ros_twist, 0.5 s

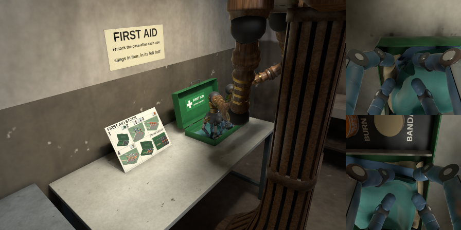R 431 -406 874, 7 6 -100, -63 78 0, 49, tips 0 -34 179, 36 0 179, 0 35 179, -35 1 179. L 449 -232 875, 5 -7 -100, 78 63 0, 50, tips 0 35 179, 34 0 179, 0 -35 179, -35 0 179. Base. Camera -231 1122 1678, 56 -73 -40, -81 -59 -5

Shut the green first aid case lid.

right_twist: {linear: {x: 0.002, y: -0.002, z: 0.014}, angular: {x: 0.00, y: 0.02, z: 0.00}}
right_gripper: {position: 0.048}
right_thumb: {thumb_x: 0.000, thumb_y: 0.000, thumb_z: 0.000}
right_index: {index_x: 0.000, index_y: 0.000, index_z: 0.000}
right_middle: {middle_x: 0.000, middle_y: 0.000, middle_z: 0.000}
right_ring: {ring_x: 0.000, ring_y: 0.000, ring_z: 0.000}
left_twist: {linear: {x: 0.001, y: 0.002, z: 0.014}, angular: {x: 0.00, y: 0.01, z: 0.00}}
left_gripper: {position: 0.048}
left_thumb: {thumb_x: 0.000, thumb_y: 0.000, thumb_z: 0.000}
left_index: {index_x: -0.002, index_y: 0.000, index_z: -0.001}
left_middle: {middle_x: 0.000, middle_y: 0.002, middle_z: 0.000}
left_ring: {ring_x: 0.000, ring_y: 0.000, ring_z: 0.000}
cmd_vel: {linear: {x: 0.000, y: 0.000}, angular: {z: 0.000}}
